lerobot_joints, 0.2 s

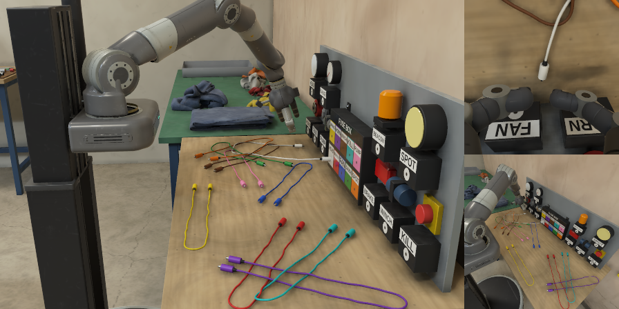R joints -32 61 23 68 -60 54 -25, 636 489 78, 32 1 -95, 12 99 5, 17, tips 0 -21 157, 30 124 157, 0 19 160, -30 125 157. Torso joints 797. Base. Camera 294 -1254 573, 6 95 -32, 100 -7 -1
{"j1.pos": -32.4, "j2.pos": 61.4, "j3.pos": 22.6, "j4.pos": 68.1, "j5.pos": -60.3, "j6.pos": 54.4, "j7.pos": -25.4, "grip.pos": 11, "thumb_x.pos": 0.0, "thumb_y.pos": -21.1, "thumb_z.pos": 157.4, "index_x.pos": 30.3, "index_y.pos": 124.4, "index_z.pos": 156.6, "middle_x.pos": 0.0, "middle_y.pos": 18.9, "middle_z.pos": 160.0, "ring_x.pos": -30.3, "ring_y.pos": 124.9, "ring_z.pos": 156.8, "t1.pos": 797.1, "forward.pos": 0.0, "left.pos": 0.0, "turn_left.pos": 0.0}

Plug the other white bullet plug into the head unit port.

{"j1.pos": -32.7, "j2.pos": 63.5, "j3.pos": 22.4, "j4.pos": 66.8, "j5.pos": -60.8, "j6.pos": 52.5, "j7.pos": -26.0, "grip.pos": 11, "thumb_x.pos": 0.0, "thumb_y.pos": -21.2, "thumb_z.pos": 157.5, "index_x.pos": 30.3, "index_y.pos": 124.5, "index_z.pos": 156.5, "middle_x.pos": 0.0, "middle_y.pos": 19.5, "middle_z.pos": 160.0, "ring_x.pos": -30.3, "ring_y.pos": 125.2, "ring_z.pos": 156.9, "t1.pos": 797.0, "forward.pos": 0.0, "left.pos": 0.0, "turn_left.pos": 0.0}
